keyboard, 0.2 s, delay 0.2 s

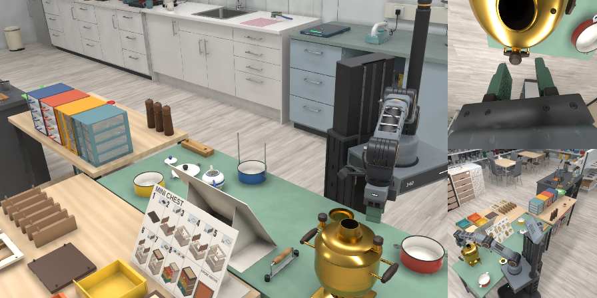R 372 740 1031, 0 100 0, 46 0 89, 39. Base. Camera 1816, -3 45 89, 100 6 0

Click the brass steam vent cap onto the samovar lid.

B -52 -1 1.1
